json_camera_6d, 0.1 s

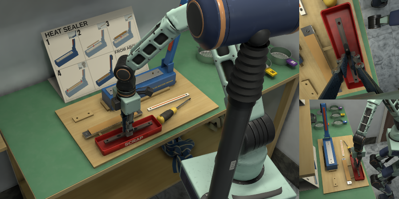R -81 111 1376, -2 75 66, 52 57 -64, 13. Camera 1806, 2 -75 -66
{"arm": {"position": [-0.081, 0.111, 1.376], "rotation": [0.856, -0.330, 0.397, 0.516, 0.574, -0.636], "gripper": 0.013}}

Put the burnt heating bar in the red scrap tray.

{"arm": {"position": [-0.081, 0.121, 1.384], "rotation": [0.856, -0.332, 0.397, 0.517, 0.575, -0.635], "gripper": 0.000}}
